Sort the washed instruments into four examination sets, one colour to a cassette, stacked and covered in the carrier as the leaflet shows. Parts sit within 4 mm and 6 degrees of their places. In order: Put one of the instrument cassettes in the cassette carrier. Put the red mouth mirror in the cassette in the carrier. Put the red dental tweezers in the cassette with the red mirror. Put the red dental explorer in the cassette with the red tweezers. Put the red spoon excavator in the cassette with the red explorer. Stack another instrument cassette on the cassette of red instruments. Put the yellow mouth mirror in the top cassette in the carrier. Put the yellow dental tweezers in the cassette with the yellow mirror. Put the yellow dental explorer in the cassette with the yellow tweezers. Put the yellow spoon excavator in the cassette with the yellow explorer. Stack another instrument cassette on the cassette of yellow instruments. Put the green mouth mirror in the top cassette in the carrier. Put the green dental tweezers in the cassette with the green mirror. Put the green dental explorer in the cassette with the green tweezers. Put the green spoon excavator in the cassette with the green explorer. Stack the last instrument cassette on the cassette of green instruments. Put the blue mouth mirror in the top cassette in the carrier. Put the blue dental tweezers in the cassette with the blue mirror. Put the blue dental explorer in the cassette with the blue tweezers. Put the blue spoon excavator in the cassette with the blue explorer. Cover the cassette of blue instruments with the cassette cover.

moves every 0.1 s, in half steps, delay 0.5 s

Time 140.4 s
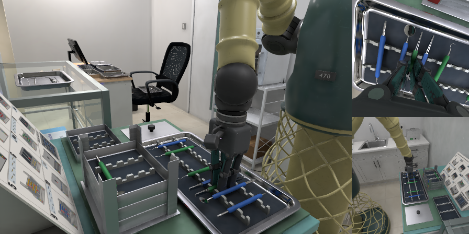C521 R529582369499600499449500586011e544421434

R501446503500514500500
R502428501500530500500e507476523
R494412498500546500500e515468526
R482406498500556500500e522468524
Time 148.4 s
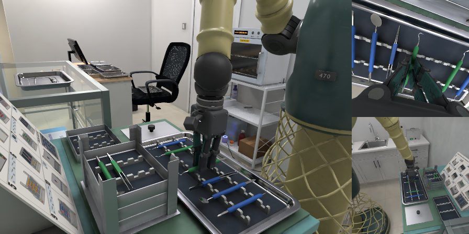C521 R520577384499600499447500585009e538416446

R453448476500436500500e428548542
R442460471500438500500e427560525
R431474467502438501500e427572510
R420484462499438502500e428582496
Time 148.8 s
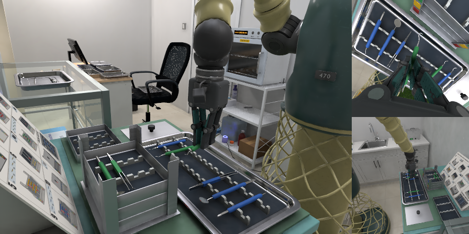C521 R518560383499600499420500560009e535410461

R413496457500438500500
R409504456500438500500
R417516458499436502500
R431528465499442502500
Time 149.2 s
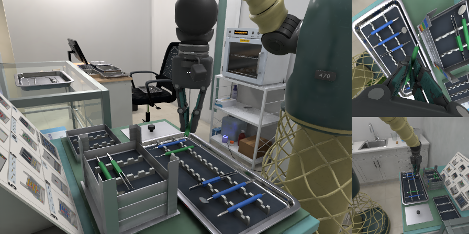C521 R507548377499600499401500516009e523414474

R451552476499464502500e462588456
R469568484497486501500
R486560491
R499538497
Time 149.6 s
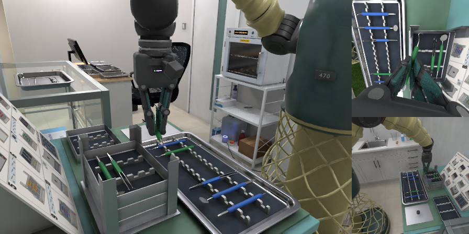C521 R487547368500600500405500469009e510428475

R506520500
R506510502
R502504501
hold
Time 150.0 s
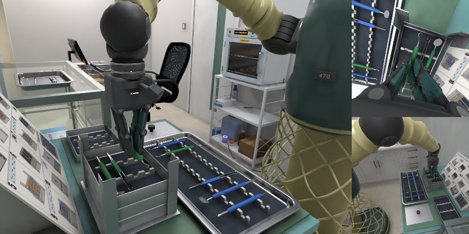C521 R477559363500600500415500448009e503442471

hold
hold
hold
hold
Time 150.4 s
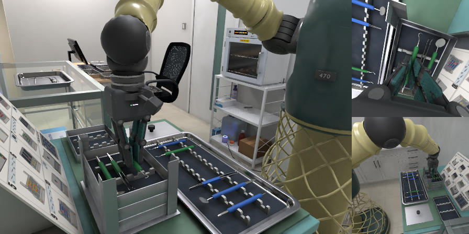C521 R477563363500600499414499448009e502445469

hold
R501514503502500501500
R501526503
R501526503502500501500
R501516503
R501508503
R502502501500500500503
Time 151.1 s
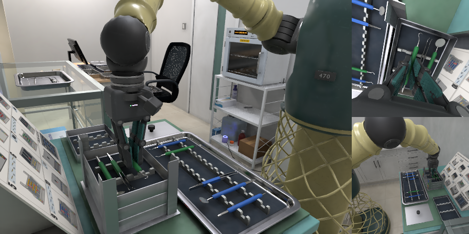C521 R477563363500600499414499448009e502445469

hold
R502498501
R503486503
R505470504499502502500
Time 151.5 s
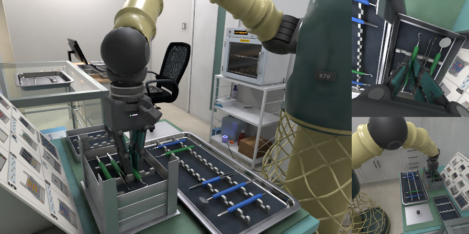C521 R476568363500600500414500448009e502447466

R518458516499514502500e504492501
R536458533500528500500e507478511
R552472553500546500500e514464515
R563490566500558500500
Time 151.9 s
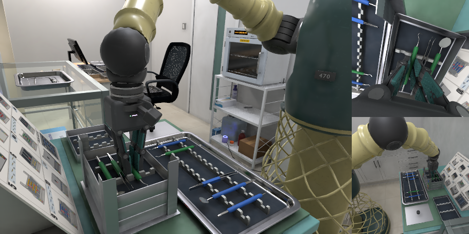C521 R476567363500600500414500448012e502447466

R563500579500564500500
R556500585500564500500
R548498591501564498500e525460521
R543500594501564498500e525464521
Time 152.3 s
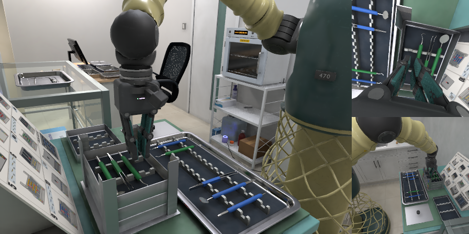C521 R481559368499600500408499462012e504440471

R538508590501564498500e526468511
R535518581501564498500e527474494
R529534566502564501500e522486469
R523548552502564501500
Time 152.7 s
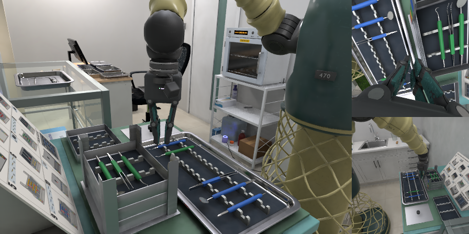C521 R494559385499600499400499508012e512425478

R516558537503558499500
R510560522500548500500
R505548510500532500500
R503530503500516500500
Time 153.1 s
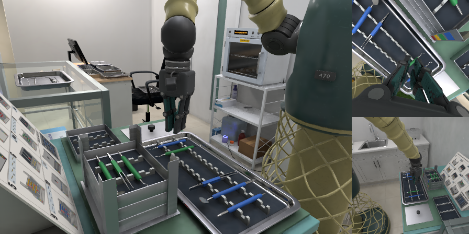C521 R502561403499600499416500555012e521413484

R503518503500506500500
R501510503
hold
hold
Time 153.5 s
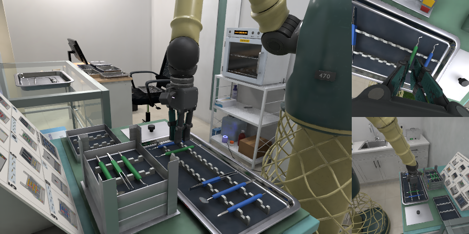C521 R504574410499600499444500583012e527411473

hold
hold
hold
hold
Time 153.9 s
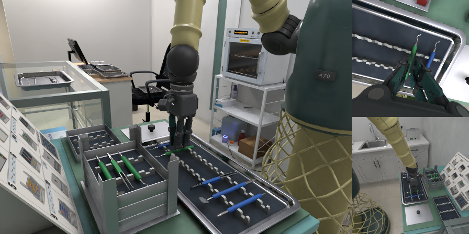C521 R504577410499600500449500586012e527413468

hold
R504514501
R504526499499502502500
R503528499
R502518501
R503508503
R503502503500500500494
hold
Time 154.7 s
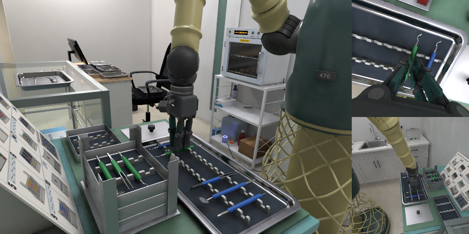C521 R504579410499600500449500586012e527414467

hold
R502502501
R502498501
R502486501
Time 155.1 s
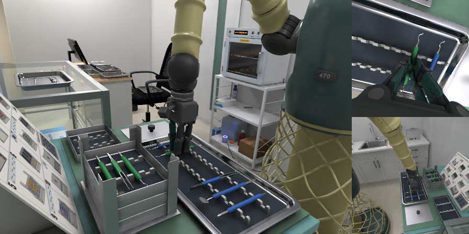C521 R504582410499600500449500586012e527416463

R502468501500496500500e483502526
R502444501500482500500e481494551
R501424503500466500500e482488570
R499406497500452500500e477490585
R495398490500440500500e470500591
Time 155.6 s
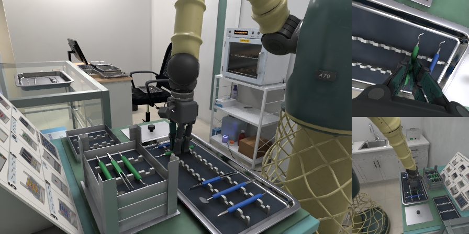C521 R504582410499600500449500586009e527416463

R488406477500436500500e461518576
R483420463502434501500e455534548
R473438447502434501500e449546515
R467456435501434498500
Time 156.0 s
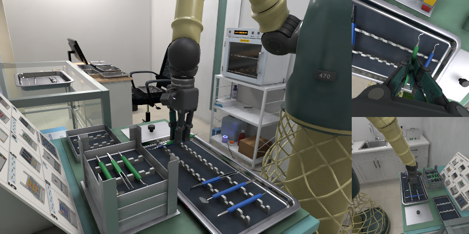C521 R505570410499600499438500579009e527410475

R461472420501434498500
R454486407500436500500
R451496398500436500500e446584420
R452506396499436502500e450590413
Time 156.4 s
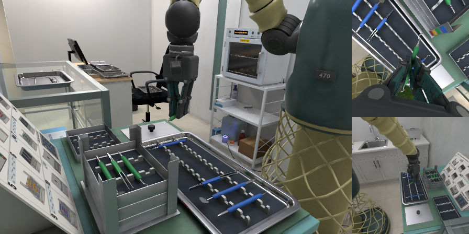C521 R502550405499600499409499542009e523409494

R454526407497442501500
R463546425497452501500
R481574456497472501500
R497588484
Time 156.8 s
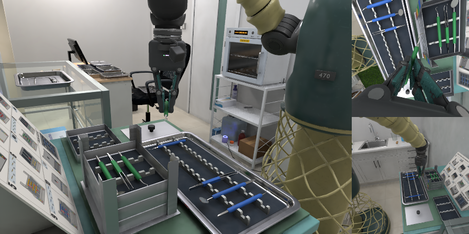C521 R493542388500600500400500493009e514419491

R503572499e479558460
R504544501
R503524503
R504514501
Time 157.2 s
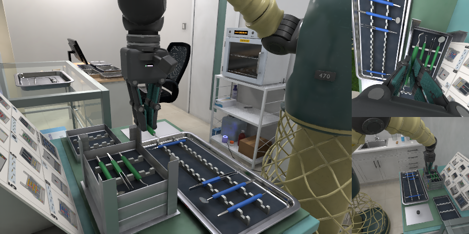C521 R483547368500600501412500452009e506434476

hold
hold
R501500503
hold
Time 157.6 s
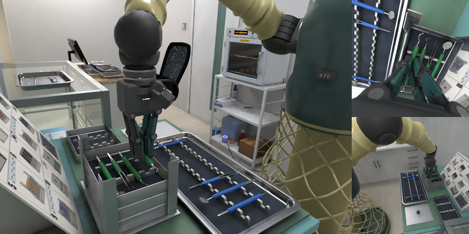C521 R482561366500600500414500449009e503441471

hold
hold
hold
R501512503
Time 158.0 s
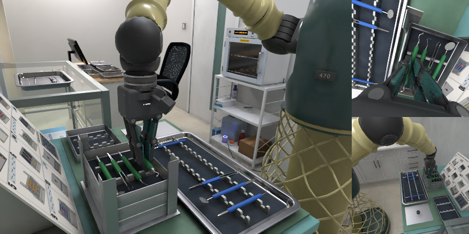C521 R482563366499600500414499449009e503442470

R501524503501498498500
R501526503
R501518503
hold
R503502503499500502510
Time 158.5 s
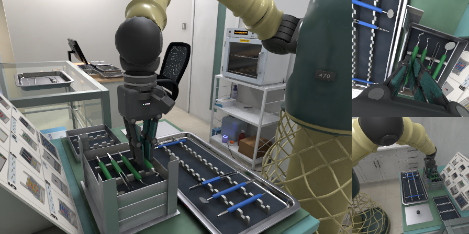C521 R482563366499600500414499449009e503442470

R501502503501500503503
R502498501
R502484501
R501466503
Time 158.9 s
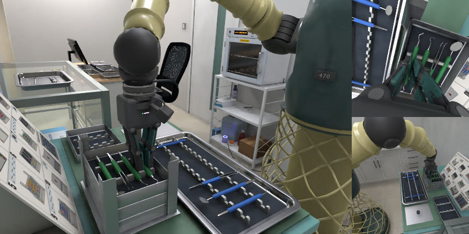C521 R482568366500600500415500448009e502444469

R494440511e496500511
R486420525500504500500
R467428550500524500500
R449448572500546500540
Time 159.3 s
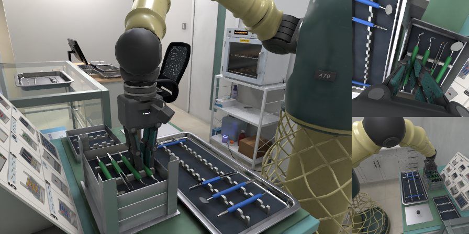C521 R482567366499600501415500448012e503444469

R438474589500556500540e491496548
R430492599500558500540e486506550
R428502605501558498540e485510546
R429500603500558500526e487510540
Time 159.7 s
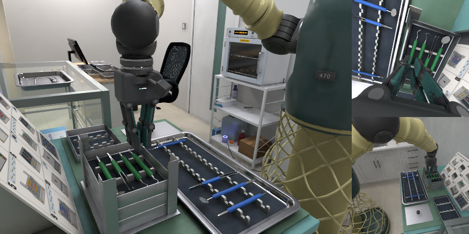C521 R479554370499600500413500451012e504439475

R429500601502558501500e488510536
R431506602502560501500e488514530
R434520594502560501500e486520517
R441536584502562501500e485524500
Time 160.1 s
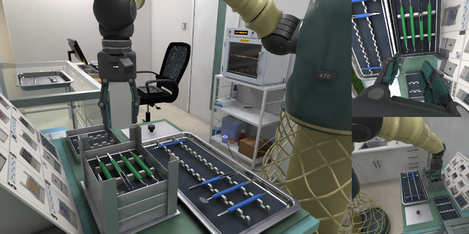C521 R465549389500600500400500491058e504433490

R453558567502562501500e481530479
R467576550501562503500e477538461
R481586532501554503500e475544448
R493584517502544501500e475548441
